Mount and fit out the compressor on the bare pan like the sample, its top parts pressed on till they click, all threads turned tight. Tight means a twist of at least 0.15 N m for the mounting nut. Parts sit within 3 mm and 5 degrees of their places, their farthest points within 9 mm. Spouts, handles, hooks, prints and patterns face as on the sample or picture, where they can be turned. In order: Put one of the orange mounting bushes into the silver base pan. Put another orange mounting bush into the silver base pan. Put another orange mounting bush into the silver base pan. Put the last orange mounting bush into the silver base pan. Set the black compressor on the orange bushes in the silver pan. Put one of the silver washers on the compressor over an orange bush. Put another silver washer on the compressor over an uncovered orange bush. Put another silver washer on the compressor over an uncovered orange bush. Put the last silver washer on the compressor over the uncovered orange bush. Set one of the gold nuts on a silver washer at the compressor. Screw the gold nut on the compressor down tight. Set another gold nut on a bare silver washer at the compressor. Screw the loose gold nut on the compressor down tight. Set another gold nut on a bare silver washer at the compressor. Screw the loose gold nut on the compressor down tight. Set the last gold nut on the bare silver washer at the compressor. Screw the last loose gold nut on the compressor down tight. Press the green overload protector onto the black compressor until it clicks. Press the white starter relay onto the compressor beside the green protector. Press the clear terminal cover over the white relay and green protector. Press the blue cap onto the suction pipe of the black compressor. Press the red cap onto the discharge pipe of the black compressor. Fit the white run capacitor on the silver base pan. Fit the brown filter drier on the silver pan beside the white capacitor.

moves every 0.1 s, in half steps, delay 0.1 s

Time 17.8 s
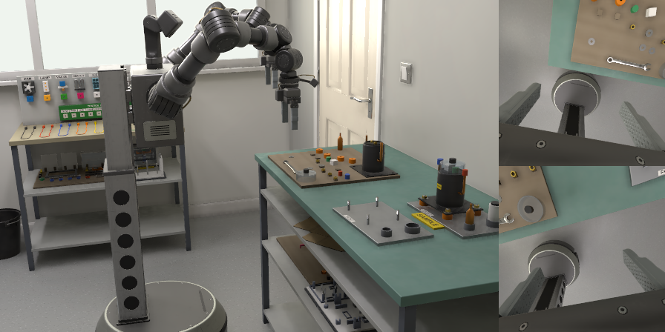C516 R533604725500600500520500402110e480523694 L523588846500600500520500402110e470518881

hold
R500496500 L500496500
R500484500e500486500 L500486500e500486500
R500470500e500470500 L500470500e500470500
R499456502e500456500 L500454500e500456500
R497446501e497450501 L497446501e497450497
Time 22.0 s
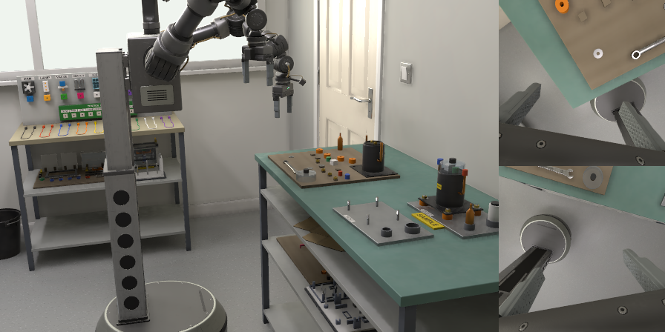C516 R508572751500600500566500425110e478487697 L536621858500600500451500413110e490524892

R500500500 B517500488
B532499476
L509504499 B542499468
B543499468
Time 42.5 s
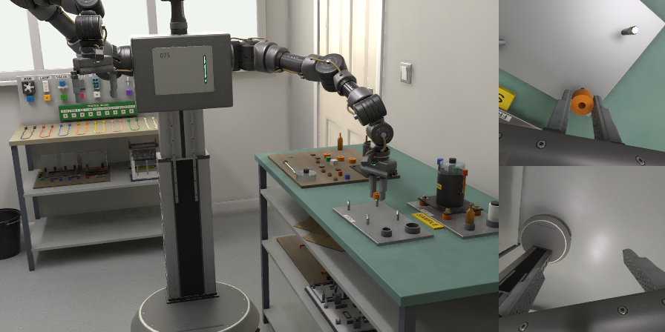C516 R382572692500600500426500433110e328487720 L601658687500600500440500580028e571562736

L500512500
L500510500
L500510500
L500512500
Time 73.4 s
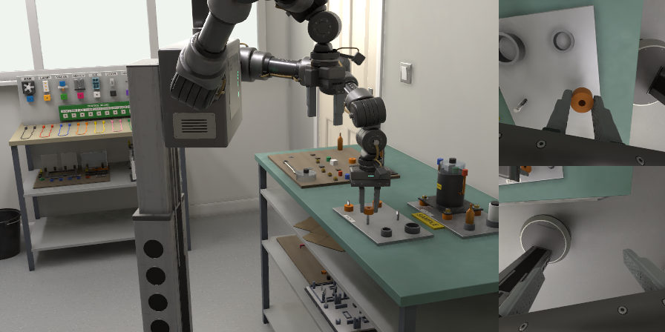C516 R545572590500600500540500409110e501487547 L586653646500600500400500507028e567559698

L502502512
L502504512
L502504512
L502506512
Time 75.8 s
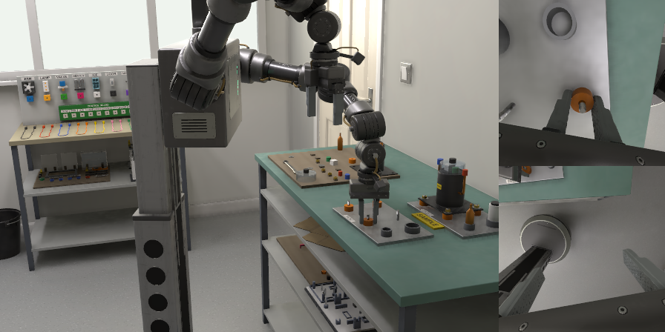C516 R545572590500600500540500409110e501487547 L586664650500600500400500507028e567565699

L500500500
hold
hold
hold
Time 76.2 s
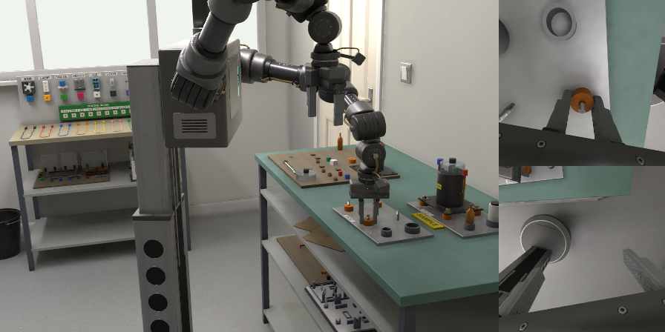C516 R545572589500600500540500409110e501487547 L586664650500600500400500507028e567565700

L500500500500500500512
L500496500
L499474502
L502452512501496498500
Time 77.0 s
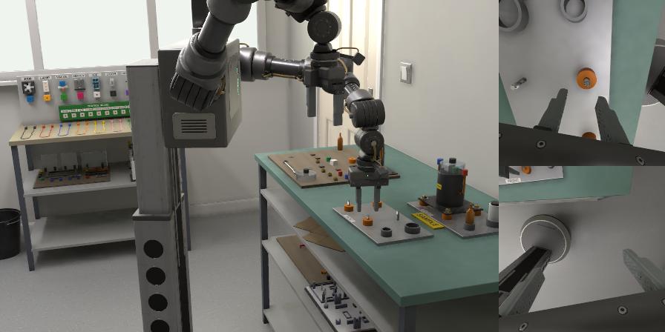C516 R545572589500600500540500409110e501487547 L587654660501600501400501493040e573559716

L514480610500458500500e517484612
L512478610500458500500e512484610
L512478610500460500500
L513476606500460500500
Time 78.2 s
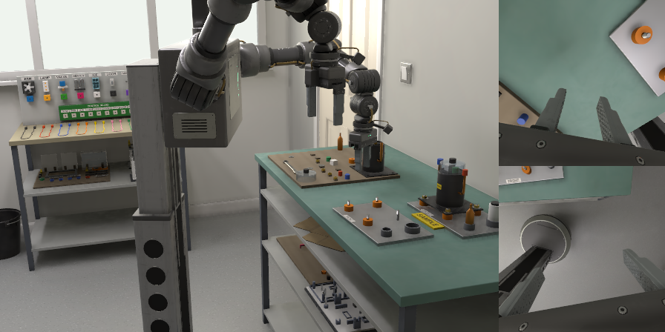C516 R545572590500600500540500409110e501487547 L595642723500600500438500422044e569548772

L514478608500460500500e464470565
L513478606500460500500
L512478610502458501500
L514478610502458501500
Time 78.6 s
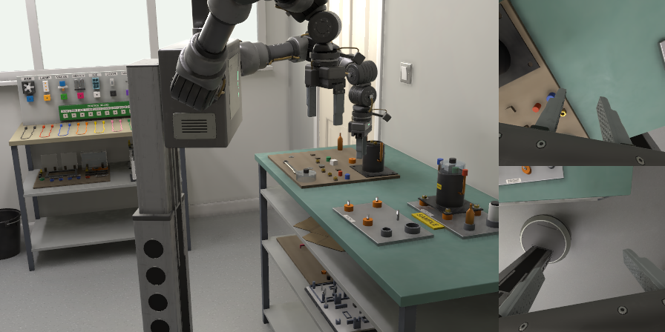C516 R545572589500600500540500409110e501487547 L598637748500600500466500406044e559543790

L514478610500460500500
L513480608500460500500
L514480608500458500500e466492540
L514482608500458500500e471492531
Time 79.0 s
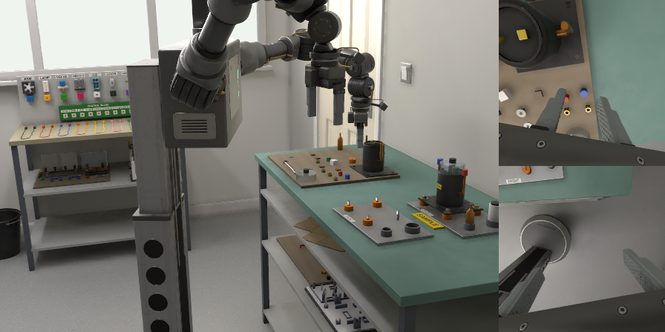C516 R545572590500600500540500409110e501487547 L601632770500600500494500400044e551542800

L514486608500460500500e476494525
L513488606502460501500
L514488610503458499500
L513488606501460498500
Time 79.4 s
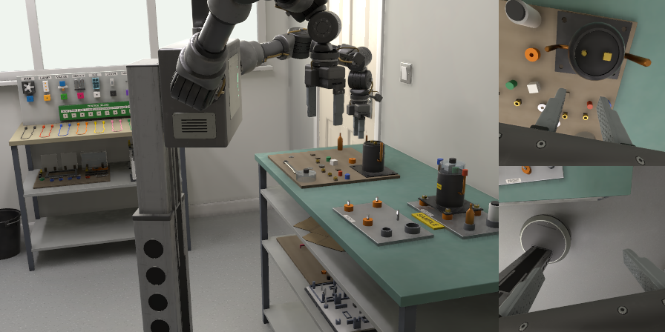C516 R545572590500600500540500409110e501487547 L604629792500600500522500403044e547542804

L512496610500460500500
L514512604500460500500
L512550579502470501500
L509588554502480501500
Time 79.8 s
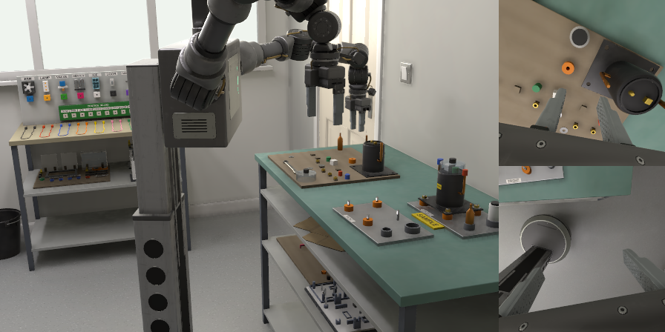C516 R545572590500600500540500409110e501487547 L606630813500600499548499413044e549546803

L506608531502488501500
L504604521501492498500
L500586511501496498500
L499560502
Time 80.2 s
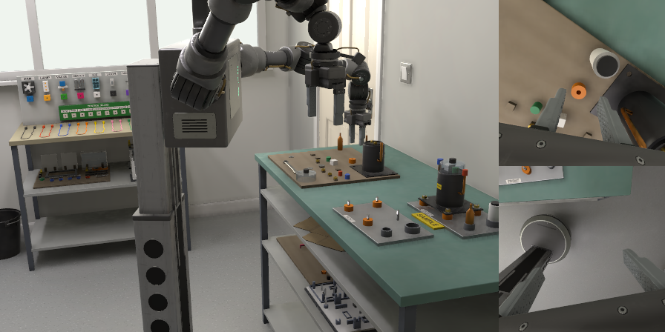C516 R546572590500600500540500409110e501487547 L607650819500600499555500417044e554560797

L500532500
L501512498
hold
hold
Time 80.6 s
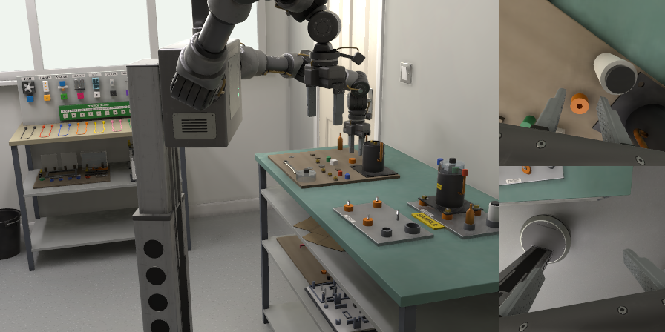C516 R545572590500600500540500409110e501487547 L607656820500600500556500417044e554563796

hold
L490510493
L480518485
L476526481
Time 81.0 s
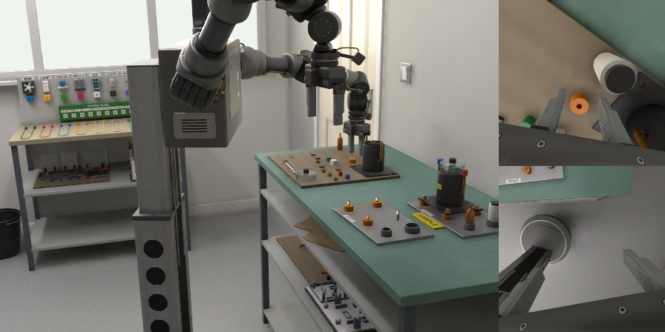C516 R545572590500600500540500409110e501487547 L606657819500600500556500417044e552563799

L480524485
L487522490
L495520496
hold
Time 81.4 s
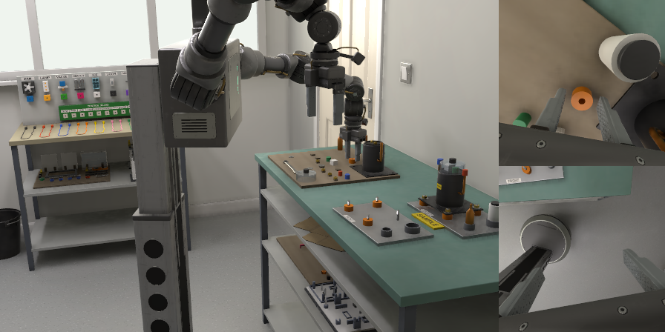C516 R545572590500600500540500409110e501487547 L603662816500600500556500417044e549565801

hold
hold
L498500499500500500481
hold
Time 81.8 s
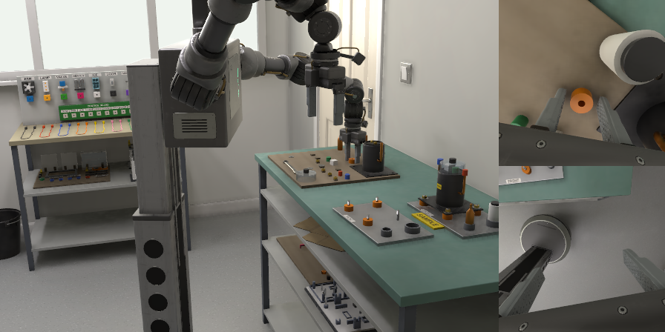C516 R545572590500600500540500409110e501487547 L603663816500600500556500417044e549565801

L500500500
hold
hold
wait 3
L500474500
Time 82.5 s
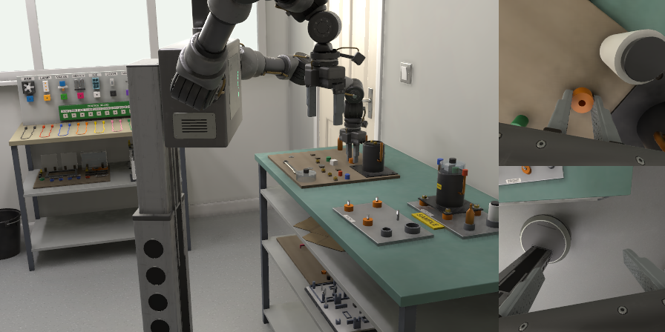C516 R545572590500600500540500409110e501487547 L603663816500600500556500417027e549565801

L501444498
L500414489500506500500e488436523
L499400476500512500500e483432523
L499398456500520500500e483434519
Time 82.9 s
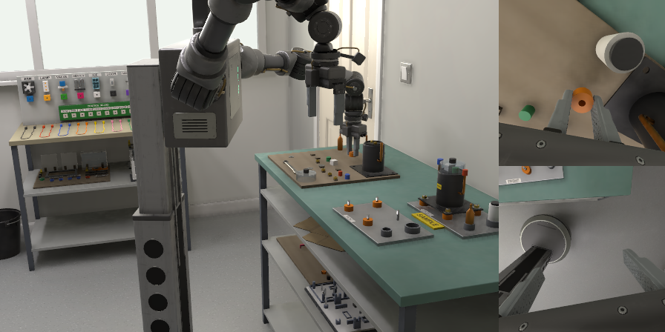C516 R545572590500600500540500409110e501487547 L603651815501600500553500415027e547555805

L500402439500528500500
L501422426501534503500e497444501
L503444421501538503500e510454487
L503470416499540502500e513468484
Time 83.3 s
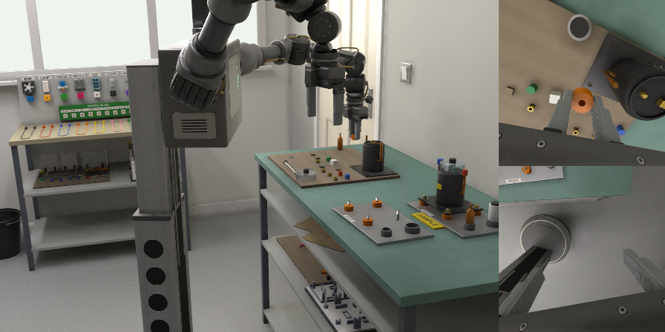C516 R545572590500600500540500409110e501487547 L603633802501600500536500407027e546544806

L501488416500542500500
L501498416500542500500
L502500414500540500500
L502502414499540502500
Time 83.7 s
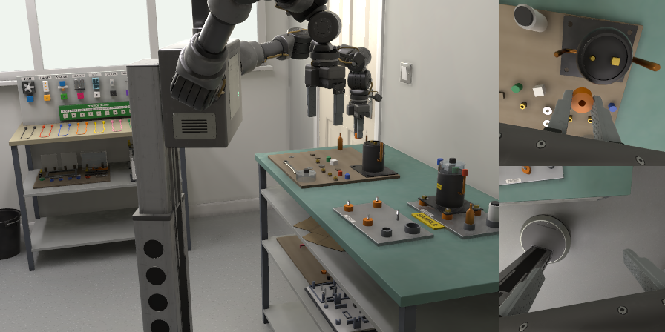C516 R545572590500600500540500409110e501487547 L603631785500600501507501400027e549542802

L502504414499540502500
L502506414498542499500
L501510416498540499500e529494462
L501512416500540500500
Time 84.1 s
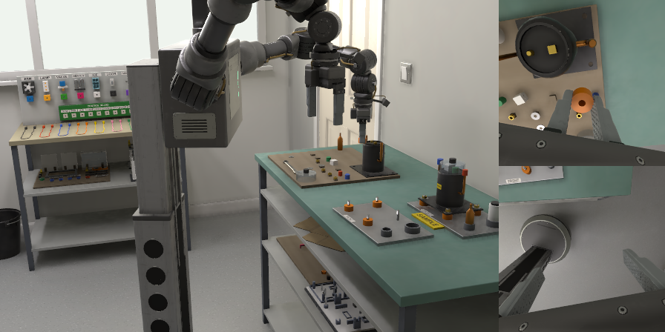C516 R545572589500600500540500409110e501487547 L604632768501600500479500402027e555541795

L503512416500540500500
L503512416500540500500
L501512416500542500500
L502512414500542500500
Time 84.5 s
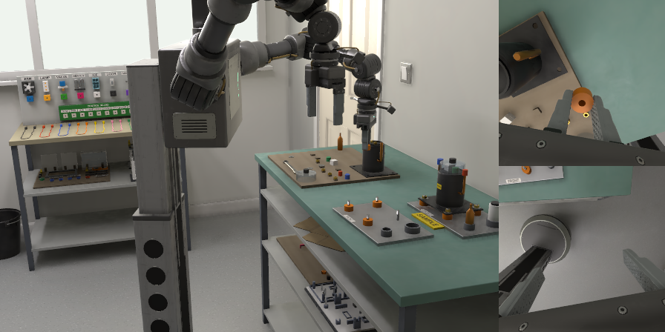C516 R545572590500600500540500409110e501487547 L604634751500600501453501412027e562542785

L501512416497540501500
L501512416497540501500e530502441
L501512416500540500500e529496432
L503512416501540498500
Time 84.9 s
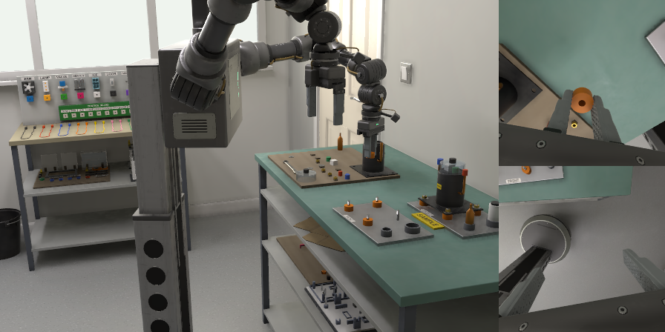C516 R545572590500600500540500409110e501487547 L605637734500600500429500429027e568542773

L502512414500540500500
L502510414500540500500
L502512414500542500500
L501512416500542500500
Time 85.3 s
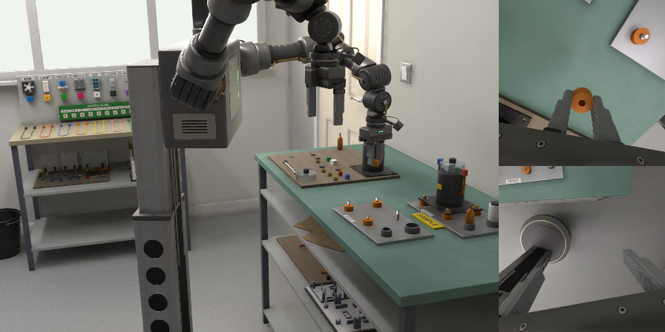C516 R545572590500600500540500409110e500487547 L605639717500600500413500452027e573543758

L501512416498540499500
L501512416498540499500
L501512416500540500500
L503512416500540500500
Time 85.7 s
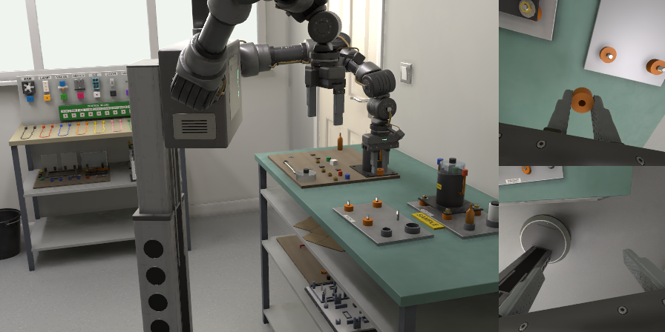C516 R545572590500600500540500409110e500487547 L606642700500600500402500479027e575545743

L502512414500540500500
L502512414500542500500
L501512416500542500500
L503512416501540498500
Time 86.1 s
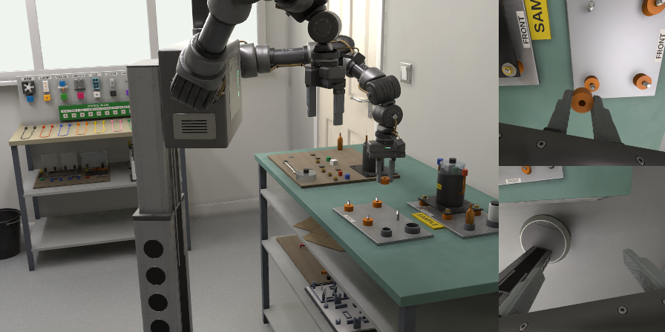C516 R545572590500600500540500409110e500487547 L606644683500600500400500507027e575547725

L503512416499540497500
L501512416498540499500
L501512416500540500500
L502512418500538500500
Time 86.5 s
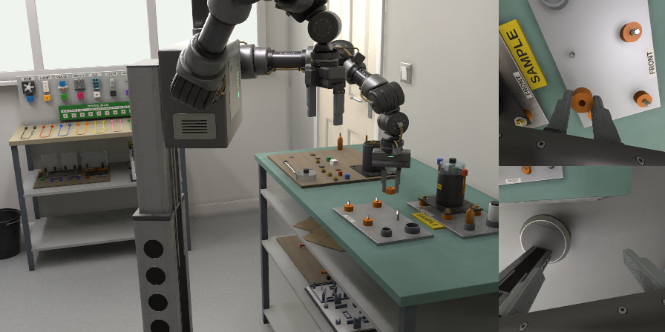C516 R545572590500600500540500409110e500487547 L607647666500600500406500535027e571551707

L502512425500536500500e460536407
L501518448500526500500e465540430
L500526470499514497500
L502520490499506497500
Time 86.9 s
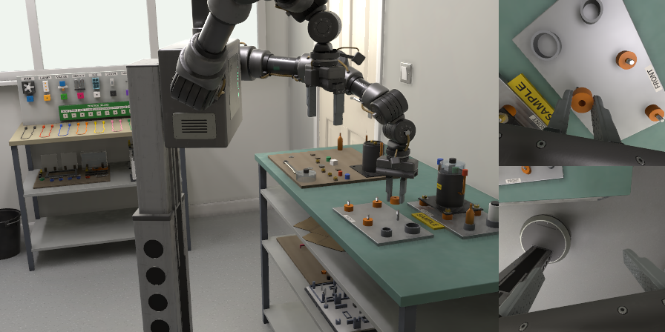C516 R545572589500600500540500409110e501487547 L607650653500600500416499554027e564558692

hold
hold
hold
hold
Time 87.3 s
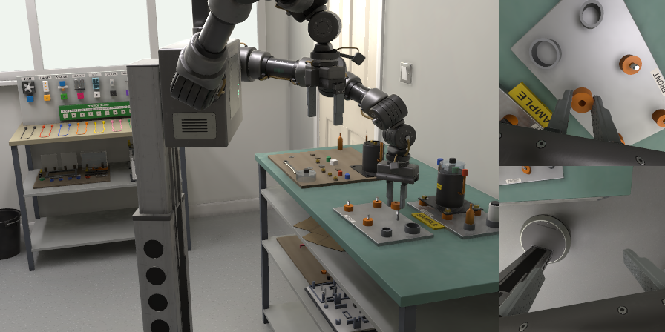C516 R545572590500600500540500409110e501487547 L607652652500600500417501556027e563559692

L501500503
L504502506
L506504511
L506504511502500501500
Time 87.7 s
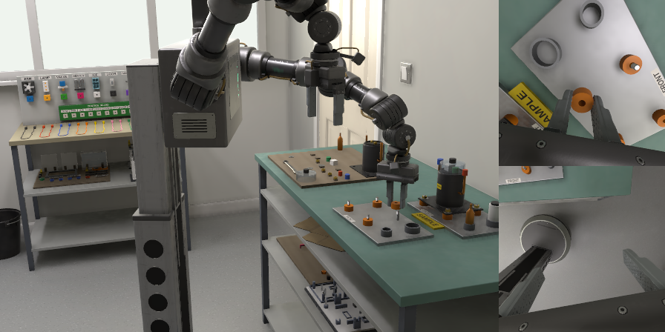C516 R545572589500600500540500409110e501487547 L608652652501600500417501556027e564559692

L506504511
L505504509
L506504511
L506502511
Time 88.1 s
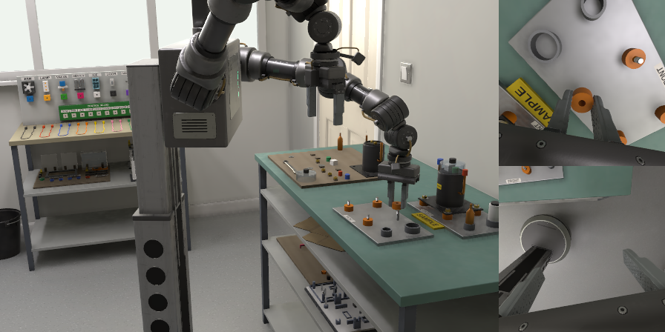C516 R545572589500600500540500409110e501487547 L609653654500600501417500556027e564560692

L506504511
L505506509
L504508506
L503508503
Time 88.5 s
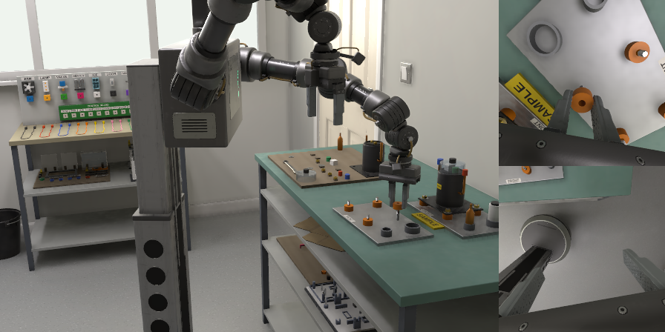C516 R545572590500600500540500409110e501487547 L610654657500600501417500556027e564561693

L499510502
L499512502
L500512500
L500512500
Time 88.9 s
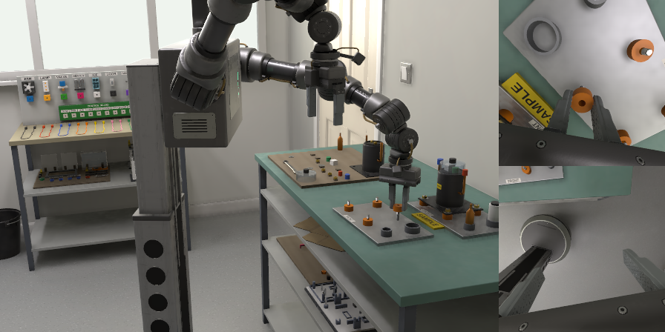C516 R545572589500600500540500409110e501487547 L610656657500600501417500555027e563563693

L500512500
L500512500
L498512499
L500512500
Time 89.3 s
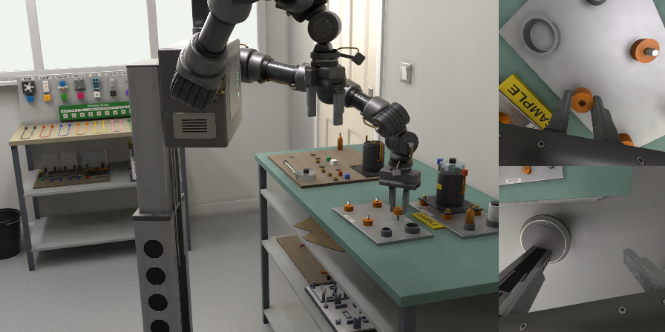C516 R545572589500600500540500409110e501487547 L610659657500600501417500556027e563565692

L500512500
L500512500
L500512500
L500512500
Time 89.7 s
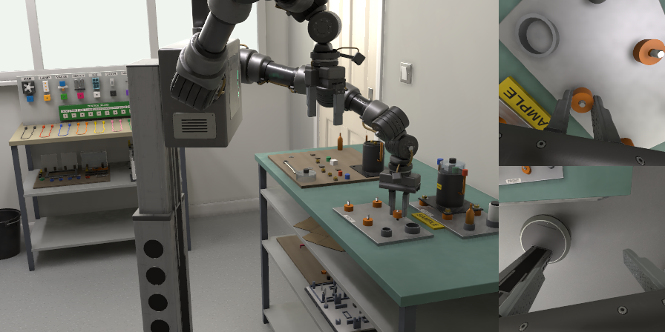C516 R545572589500600500540500409110e501487547 L610661657500600501417500556027e561568690

L500512500
L500510500
L499512502
L499512502
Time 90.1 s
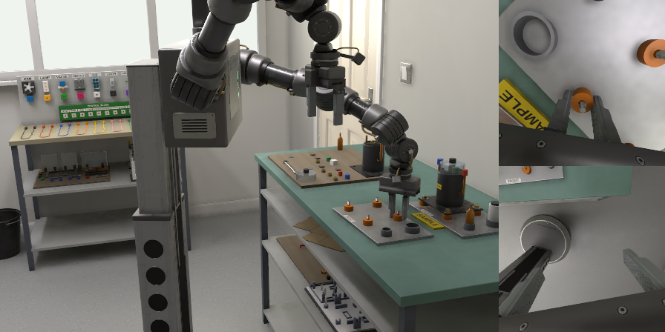C516 R545572589500600500540500409110e501487547 L610663657500600501417500556027e560570690

L500500500
hold
hold
hold
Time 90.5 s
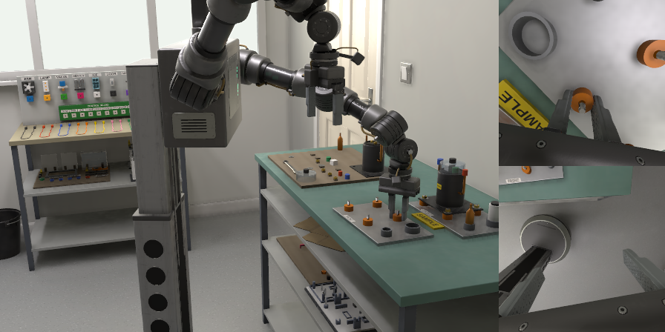C516 R545572589500600500540500409110e501487547 L610664657500600501417500556027e560570689

hold
hold
L500500500500500500512
L499500502
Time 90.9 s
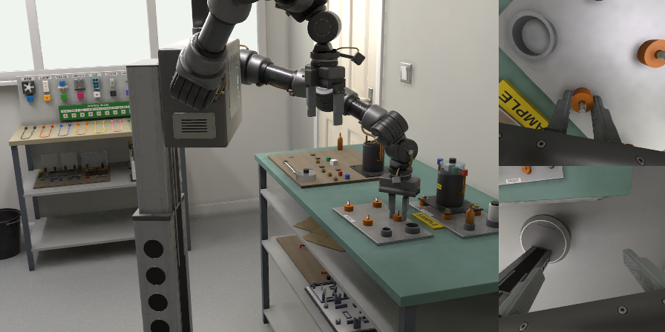C516 R545572589500600500540500409110e501487547 L610664657500600501417500556027e560570689

hold
hold
L500498500
L500478500
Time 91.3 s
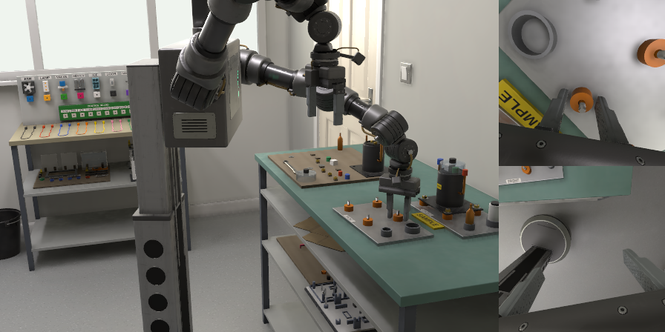C516 R545572590500600500540500409110e501487547 L610664657500600501417500556039e561570690

L499452502
L502424520500494500500
L502408542500486500500
L504396556499482502500
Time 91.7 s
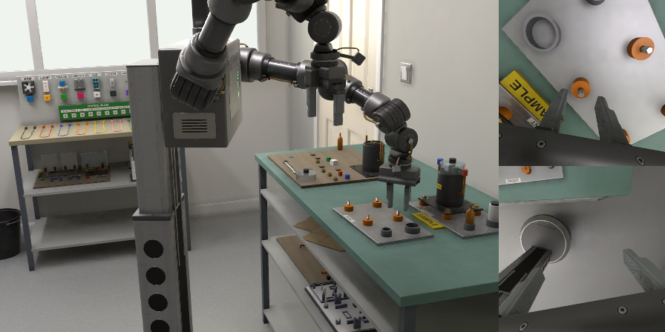C516 R545572589500600500540500409110e501487547 L610651660501600501415500552039e567557699

L504394563499480502540
L504406571499478502540
L502420581500474500540e519430597
L505448596500468500540e515452602
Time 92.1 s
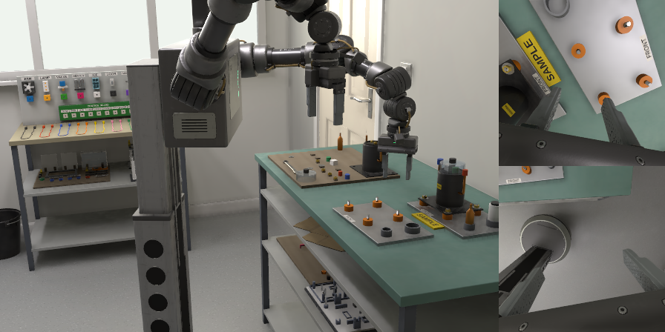C516 R545572589500600500540500409110e501487547 L611632674501600500408501538072e573542718

L507474612499464502533
L507496621499462502500
L508500623499462502500
L506500622502462501500
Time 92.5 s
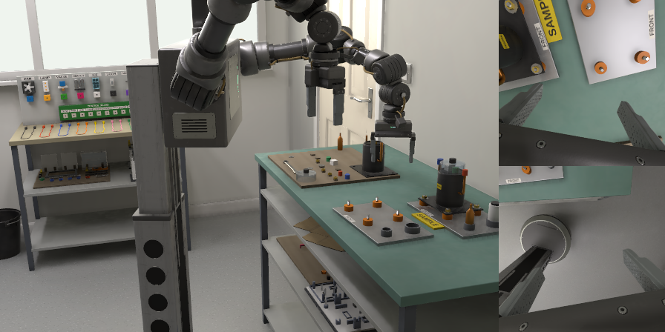C516 R545572590500600500540500409110e501487547 L613629697500600500401500514105e575539741

L506498618502462501500
L504498617500462500500
L505498620500460500500e480494592
L505500620499462502500e477482579
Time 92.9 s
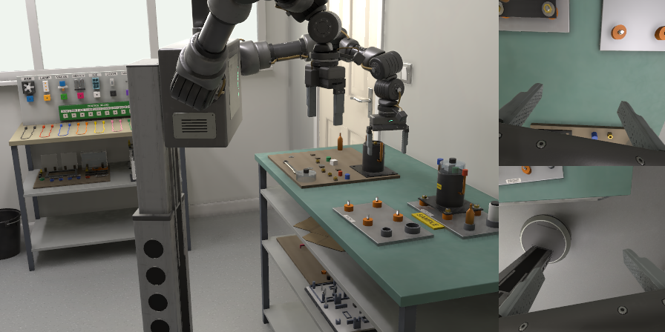C516 R545572589500600500540500409110e501487547 L614628721500600500401500487105e572539761

L507498621499462502500e476484572
L508498619500462500500e474496571
L508498619500460500500e473504569
L508498619500460500500e474506561
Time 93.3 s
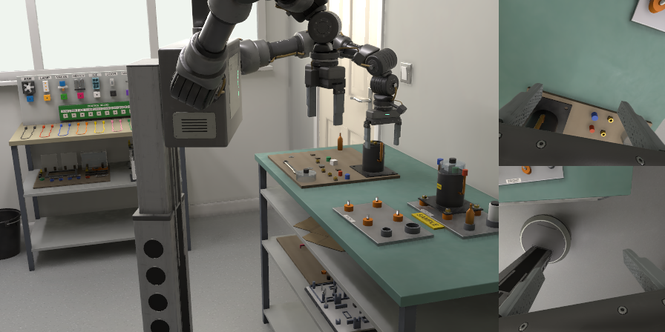C516 R545572590500600500540500409110e501487547 L615628745500600499408499460105e566538775

L506498618502462501500e475506554
L505498620503462499500e474506550
L506498618501462498500e477506543
L508498614500462500500
